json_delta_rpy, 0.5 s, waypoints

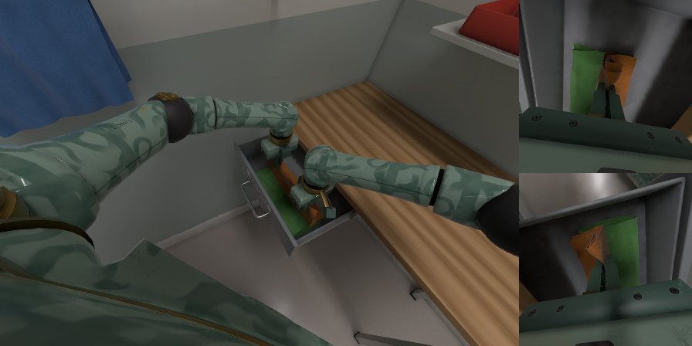R 464 23 746, 0 -1 -100, -80 60 -1, 4. L 580 166 746, 0 0 -100, 79 -61 0, 4. Base. Head 26 54. Camera 157 32 1303, 52 25 -81, 44 -90 0

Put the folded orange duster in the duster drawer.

{"right": {"position": {"x": -21.2, "y": 15.6, "z": -22.2}, "rotation": {"roll": 1.9, "pitch": 2.3, "yaw": 0.0}, "grip": 0.04}, "left": {"position": {"x": -21.1, "y": 16.8, "z": -21.9}, "rotation": {"roll": 1.7, "pitch": 1.9, "yaw": 0.0}, "grip": 0.04}, "base": {"forward": 0.1, "left": -0.1, "turn_left": 0.0}}
